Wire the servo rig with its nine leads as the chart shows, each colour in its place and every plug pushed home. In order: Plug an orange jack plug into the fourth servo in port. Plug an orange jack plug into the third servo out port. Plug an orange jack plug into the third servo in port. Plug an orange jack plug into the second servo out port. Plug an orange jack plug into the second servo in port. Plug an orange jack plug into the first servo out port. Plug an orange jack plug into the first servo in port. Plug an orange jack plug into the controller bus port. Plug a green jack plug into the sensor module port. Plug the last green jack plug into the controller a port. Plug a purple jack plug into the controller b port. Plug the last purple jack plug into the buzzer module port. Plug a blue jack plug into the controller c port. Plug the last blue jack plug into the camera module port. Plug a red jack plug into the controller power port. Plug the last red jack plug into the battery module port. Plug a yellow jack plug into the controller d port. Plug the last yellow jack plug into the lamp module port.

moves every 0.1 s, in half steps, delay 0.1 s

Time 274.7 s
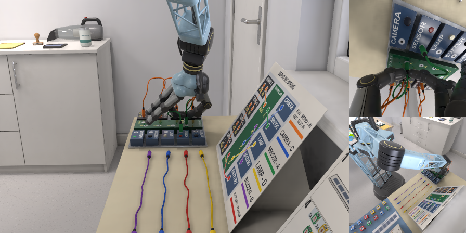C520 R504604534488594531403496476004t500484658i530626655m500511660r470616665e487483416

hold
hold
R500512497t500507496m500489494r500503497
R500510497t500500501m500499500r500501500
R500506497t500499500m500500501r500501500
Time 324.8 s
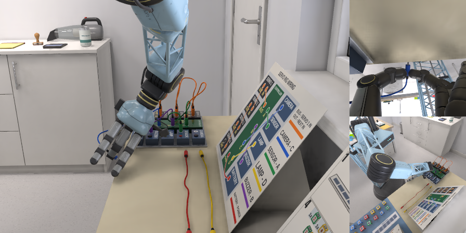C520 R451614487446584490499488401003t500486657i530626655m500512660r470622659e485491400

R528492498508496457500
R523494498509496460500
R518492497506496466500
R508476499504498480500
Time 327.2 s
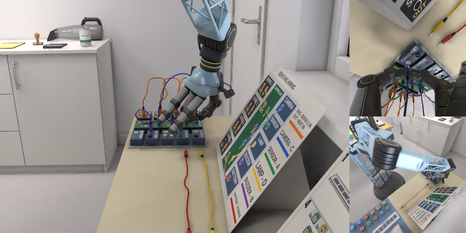C520 R513601518481596521423499437003t500485658i530626655m500512661r470622659e486478412

hold
hold
R500506500499500504500
R500514497498500506500
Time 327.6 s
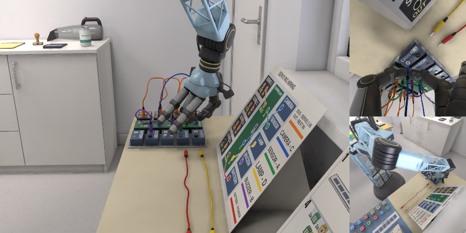C520 R513601518482596521423499437003t500485658i530626655m500512661r470622659e486479412

R501518498498500506500
R500514500
R499514502
R500516500
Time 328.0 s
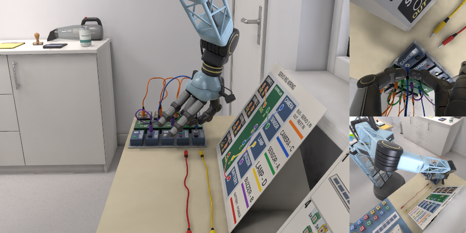C520 R513604518478595520423496437003t500485658i530626655m500512661r470622659e487482413

R500518500
R500518500
R498520499
R498522499
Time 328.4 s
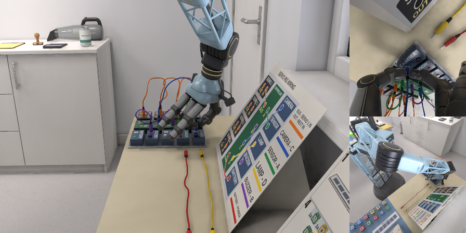C520 R513606518478595520423496437004t500485657i530626655m500512660r470622659e487484414

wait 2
R500514500
hold
Rt500513492m500478485r500503497
R500512500t500504498m500491496r500501499
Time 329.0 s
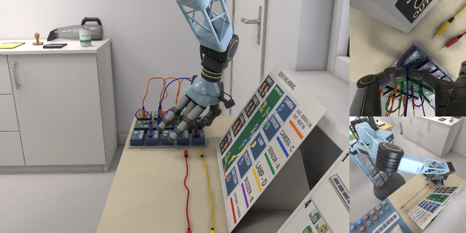C520 R513607518478595521423496437004t500485657i530626655m500513660r470623659e487484414

R500508500t500499500m500499500r500499500
R500506500m500500501
R500502500t500499500m500501500r500501499
R500496500t500498500m500502500
R501490498t500496500m500504500
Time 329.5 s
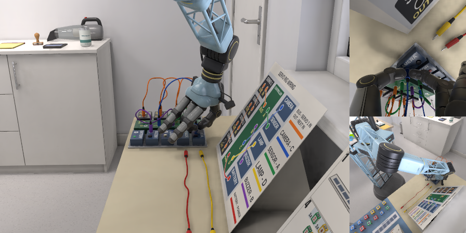C520 R513608518478595520423496437005t500484657i530626655m500513660r470618663e487485414

R507480492t500496500
R512466484t500498500m500503500r500504496
R511444475t500499501i500499501r500505496
R507424471
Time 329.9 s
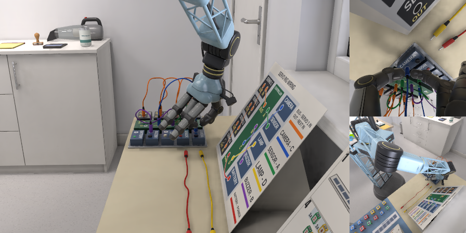C520 R514604516478596520423496437012t500481657i530626655m500516660r470619662e487482412

R499410465498506499500
R493412457495516496500i500499501r500504496
R481444452490532494500
R472484449484546491500r500503497
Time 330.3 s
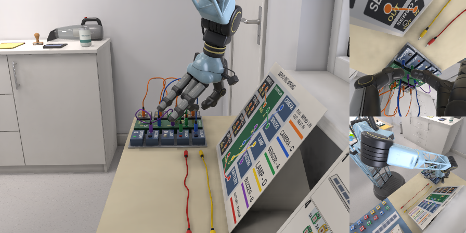C520 R514587509482596520419497441013t500481658i530626656m500517660r470622660e483467403

R467510450479554490500
R465520449478556492500r500503497
R464530447477558493500r500503497e485438551
R470550452478550494500e495470551
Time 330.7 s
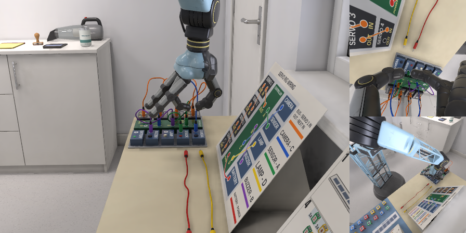C520 R507587498494599511403497475013t500481658i530625657m500517660r470621660e479448406

R480574462484532497500r500503497e509510545
R490580472490516499500
R496568483r500503497
R499542492r500503497
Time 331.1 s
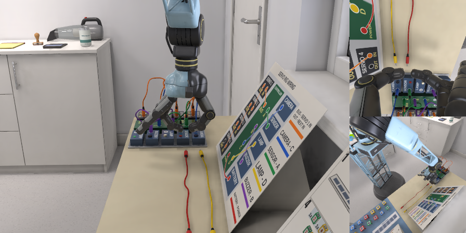C520 R503601490498600501400498502013t500481658i530625657m500517660r470619662e480448414

R500518497r500506495
hold
hold
hold
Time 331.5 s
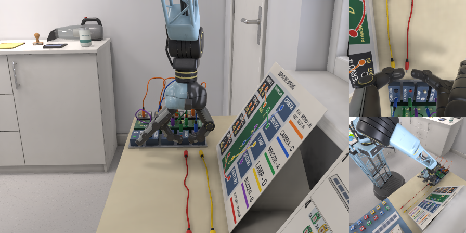C520 R503606489498600501400498502013t500481658i530625657m500517660r470621660e481451416

R500524500
R500548500
R496552499
R490538499
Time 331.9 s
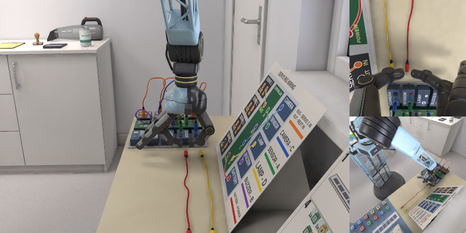C520 R503611489498600500400498502013t500481658i530625657m500517660r470624657e482455417

R483522498
R479512500
R489508501
R499510502
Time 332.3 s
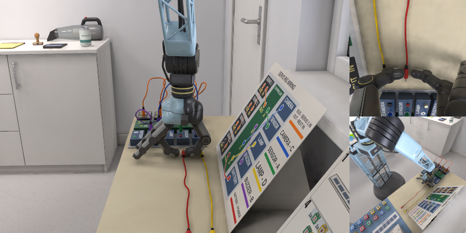C520 R500617489498600500400498502013t500481658i530625657m500517660r470624657e483457420

R503508500
hold
hold
Rt500502501m500497500
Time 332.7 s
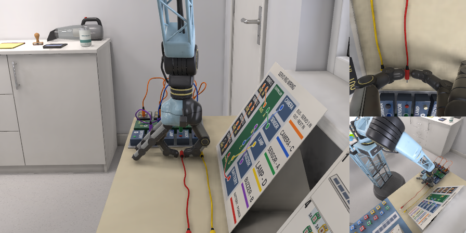C520 R500618489498600501400498502012t500481657i530625657m500517660r470624657e483458420

Rt500504501m500495501
hold
Rt500503501m500496501
Rt500501499i500499501m500495497
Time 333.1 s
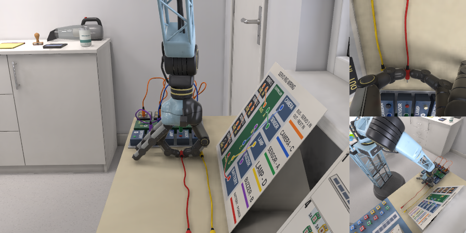C520 R500618489498600501400498502007t500484658i530625657m500514660r470624657e483458420

Rt500508494i500496504m500484490r500497503
Rt500514490i500493506m500475482r500493506
Rt500516490i500492507m500474482r500491508
R500494500t500517491i500492506m500474483r500492506
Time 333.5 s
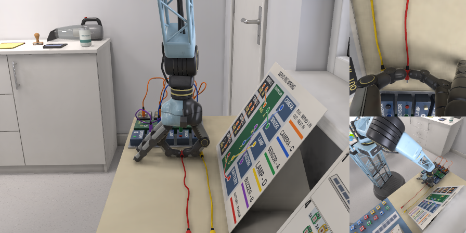C520 R500618489498600501400498502002t500485656i530620661m500511658r470620661e483458420

R500480500i500492506r500491507
R492470503496498499500i500492506r500492506
R474468509484498500500t500515491i500492505m500476484
R458474514473500500500i500492505
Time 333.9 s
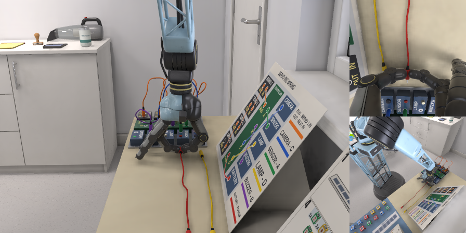C520 R498614489498600498400498501002t500486657i530612667m500512659r470609669e483456420

R450482515467500501500
R446486514465498501500i500494503
R443488514463498500500
R442488515463498500500i500495503
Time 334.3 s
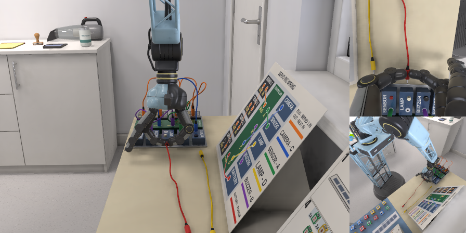C520 R488610491498597476400498501002t500486657i530604672m500512659r470608670e481451437

R442490515462498501500i500495502
R443490517462500501500
R443490517463500500500
R447488515466500500500
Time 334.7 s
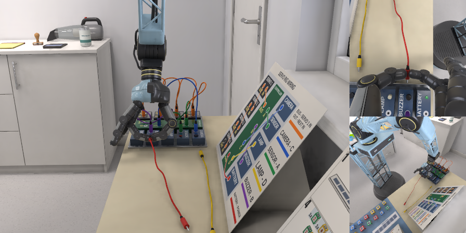C520 R476608494498588452400498500002t500486657i530598675m500512659r470608670e478453458

R453490512469498499500
R467494508476498500500
hold
hold
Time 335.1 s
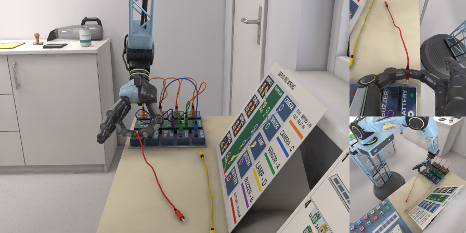C520 R468606496499577437400498499002t500486657i530597675m500512659r470608670e473457474

hold
hold
hold
hold
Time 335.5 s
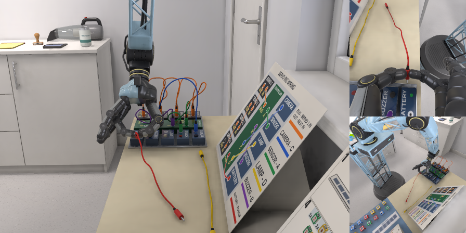C520 R468606496499577436400498500002t500486657i530597675m500512659r470608670e473458474

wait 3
Ri500513493r500507495
Ri500517490
Ri500517489
Ri500516488r500507495
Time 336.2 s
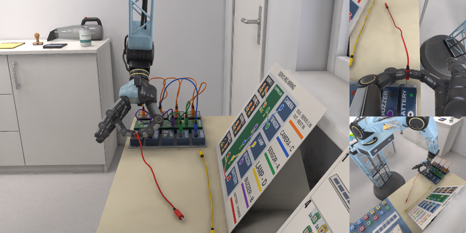C520 R468606496498577436400498500002t500486657i530607670m500512659r470613667e473458474

Ri500512491r500506495
Rr500506495
Ri500505496r500506495
Rr500506495
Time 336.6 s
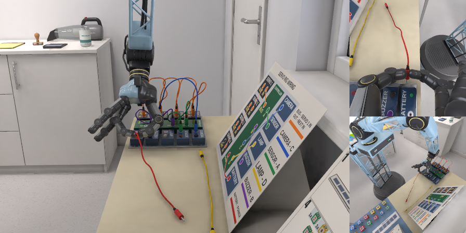C520 R468606496498577436400498500002t500486657i530623658m500512659r470617663e473458474

hold
hold
R498512511
R497520521
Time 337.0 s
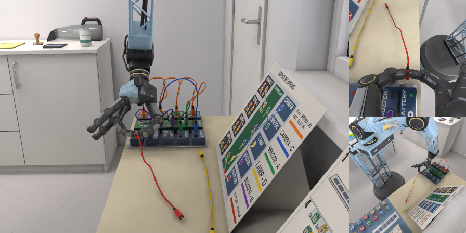C520 R468606496498577436400498500002t500486657i530625656m500512659r470623659e473458474

R499514523507500501500
R501500520518502500500
R501490517531502498500
R500486524540500497500e512450434
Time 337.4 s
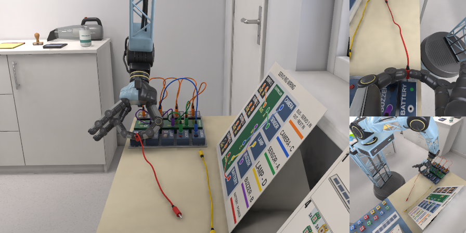C520 R467608500498580440400497500002t500486657i530625656m500512660r470623658e474459474

R499486528544500498500e513452424
R499490528543500500500
R500494521540502500500
R500492518533502499500
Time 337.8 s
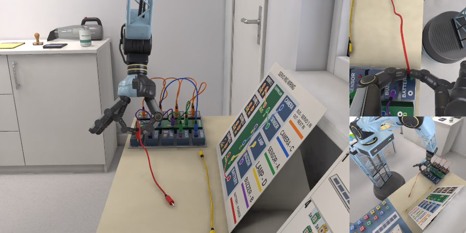C520 R467607505500594465400500500003t500486658i530625656m500513661r470623658e476450461

R501476508518500500500
R500456506
R500434518496498502500
R500424537487498502500
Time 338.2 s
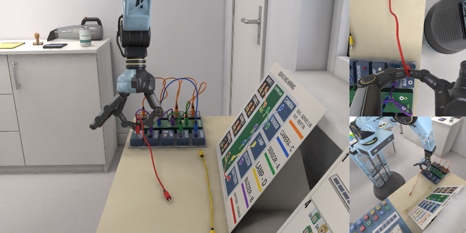C520 R467602508500598479400500500003t500486658i530625656m500513661r470623658e475443453

R501448575489496501500
R502480605494494500500
R500500622499492502500
R501504620500492500500
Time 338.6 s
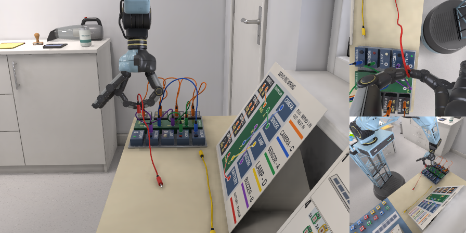C520 R468591522500596473400499497003t500486658i530625656m500513661r470623658e472441461

R500520598500494500500e493554568
R502538571500494497500e497556556
R503548537e500548537
R499546513501498498500e501534520
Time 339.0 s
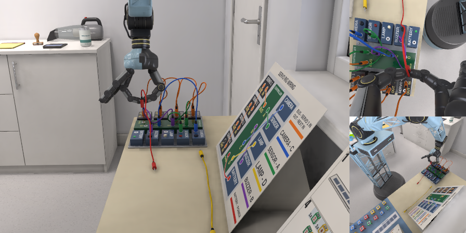C520 R468595542501596472400498492003t500486658i530625656m500513661r470623658e471452476

R500528500
R500510497
hold
hold
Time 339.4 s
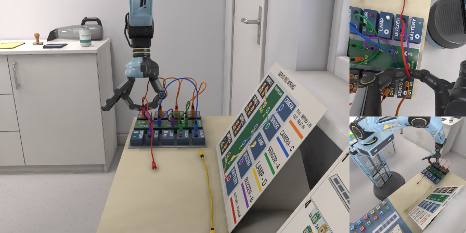C520 R468601544501596473400499492003t500486658i530625656m500513661r470623658e471457479

hold
R494500500506500502500
R485498502510500506500
R482498503513500506500
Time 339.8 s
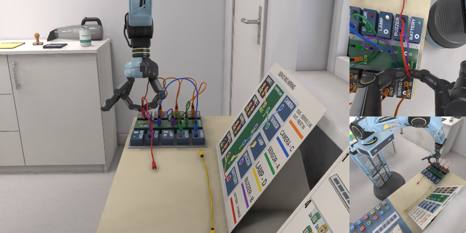C520 R468601544501597474400499492003t500486658i530625656m500513661r470623658e471457478

R483498507513502506500
R494502510509502505500
R509504511
R517506504
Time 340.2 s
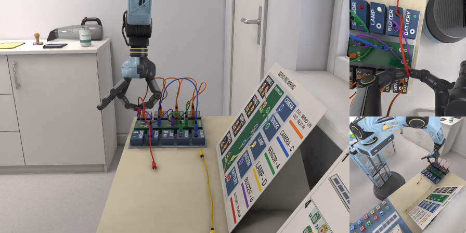C520 R465601546497598482400495492003t500486658i530625656m500513661r470623658e473456473

R519506493
R513506485
R506506484
R501504490
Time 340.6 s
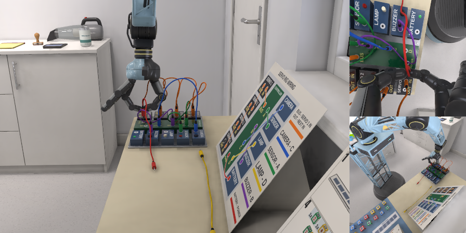C520 R468602545496598482400495492003t500486658i530625656m500513661r470623658e474458472

hold
hold
hold
hold
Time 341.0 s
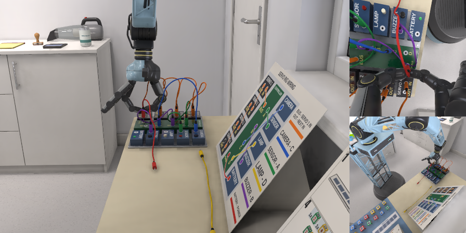C520 R468603544496598482400495492003t500486658i530625656m500513661r470623658e475458471

hold
hold
hold
hold
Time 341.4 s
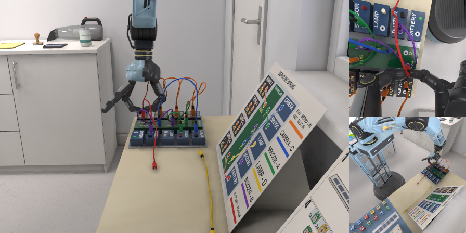C520 R468603544496598482400495492003t500486658i530625656m500513661r470623658e475458471

R500500497
R495502493
R491504486500500503500
R486502480
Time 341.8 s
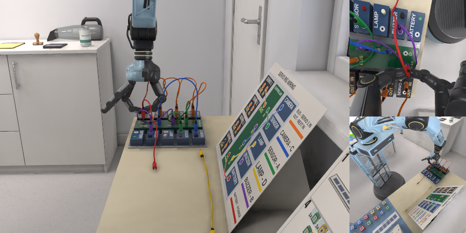C520 R468603543496598482400495492003t500486658i530625656m500513661r470623658e475458471

R487500478
R495498493
R506498511
R511498520
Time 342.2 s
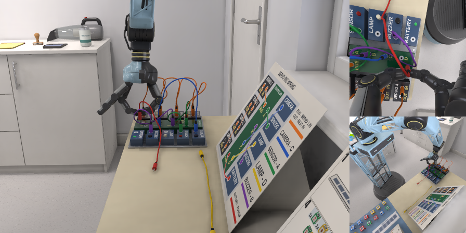C520 R466603540495598483400494492003t500486658i530625656m500513661r470623658e475456469

R511498520
R508498512
hold
hold
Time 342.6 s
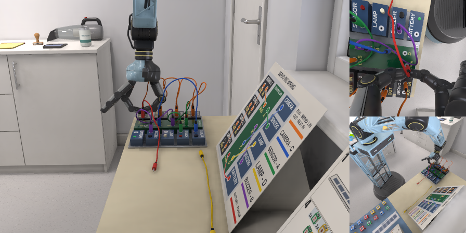C520 R468603544495598482401493492003t500486658i530625656m500513661r470623658e475458471

hold
R500504500
R499508502498500499500
R499510502
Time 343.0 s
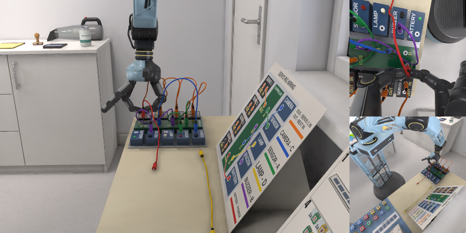C520 R468603544495598482401494492003t500486658i530625656m500513661r470623658e475458471

R500510500
hold
hold
hold
